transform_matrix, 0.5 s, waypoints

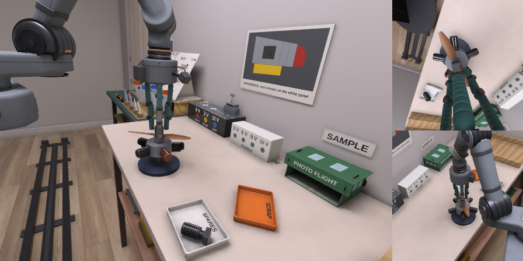R 410 -228 936, 0 1 -100, 64 76 0, 36. Base. Camera 20 -674 1155, 74 57 -36, 63 -77 6
matrix: -0.764 0.645 -0.002 0.410 0.645 0.764 0.006 -0.228 0.006 0.003 -1.000 0.936; gripper: 0.036
base: 0.000 0.000 0.000

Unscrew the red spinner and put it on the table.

matrix: -0.924 0.383 -0.004 0.410 0.383 0.924 0.006 -0.228 0.006 0.004 -1.000 0.937; gripper: 0.000
